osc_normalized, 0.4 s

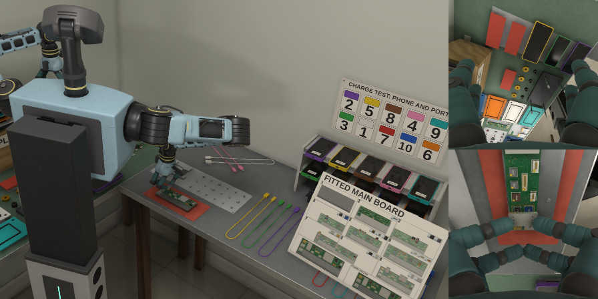R 343 -159 882, 3 8 -100, -94 35 0, 19, tips 19 -17 109, 19 17 109, -19 7 109, -19 -7 108. L 418 320 1177, 0 0 -100, 0 -100 0, 112, tips 19 66 131, 19 -66 131, -19 -66 131, -19 66 131. Base. Camera -1015 -670 1982, 83 18 -53, 25 -96 7

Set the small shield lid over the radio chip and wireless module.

[-0.002, 0.001, -0.066, 0.000, 0.000, 0.000, 0.94, 0.000, 0.000, 0.000, 0.000, 0.000, 0.000, 0.000, 0.000, 0.000, 0.000, 0.000, 0.000, 0.000, 0.000, 0.000, 0.000, 0.000, 0.000, -1.00, 0.000, 0.000, 0.000, 0.000, 0.000, 0.000, 0.000, 0.000, 0.000, 0.000, 0.000, 0.000, 0.000, 0.000, 0.000]
